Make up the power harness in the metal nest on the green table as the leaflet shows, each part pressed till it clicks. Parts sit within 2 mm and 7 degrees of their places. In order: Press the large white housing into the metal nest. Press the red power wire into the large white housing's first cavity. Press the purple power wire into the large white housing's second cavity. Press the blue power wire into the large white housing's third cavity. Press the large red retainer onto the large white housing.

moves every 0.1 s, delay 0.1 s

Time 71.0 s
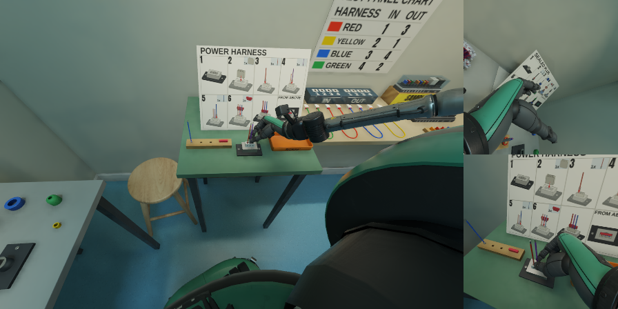C551 R528608359440580495492499600000t515540625i516555626m506544571r490540564l478539557e613518298 L364559202494488599598480504096t515512623i521394624m504394625r487393622l472396602e469594167 E471545

Rt501505498i501495498
R500502501t501510497i502491497m500500498r500501498l501501499
R500503501t501512496i502490496m500500497r500500497l501501498
R500504500m500500497l501501498
R500505500m500500497r500500497l500500498
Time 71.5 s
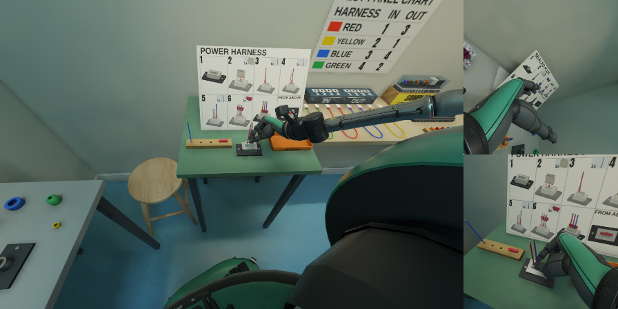C551 R528608359440580496492499600000t515540625i517553625m506544569r491541561l479540555e613519298 L364559202494488599598480504096t515512623i521394624m504394625r487393622l472396602e469594167 E471545

Rm500500497l500500498
Rm500500497r499500497l500500498
hold
Rm500501497r500501498l500501498
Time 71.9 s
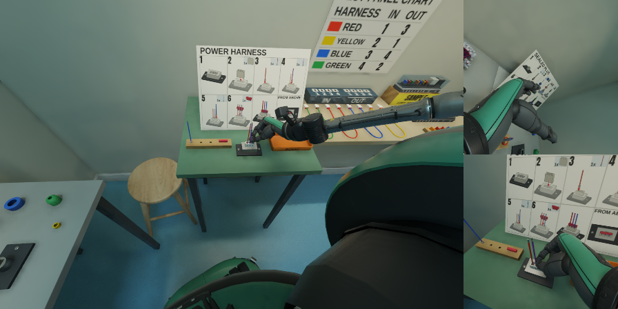C551 R529609359440580496492499600000t512544623i517551624m506544565r490541558l479540553e613519298 L364559202494488599598480504096t515512623i521394624m504394625r487393622l472396602e469594167 E471545

R498499499r500501498
R499498499
R499498499r500501499l500501499
hold
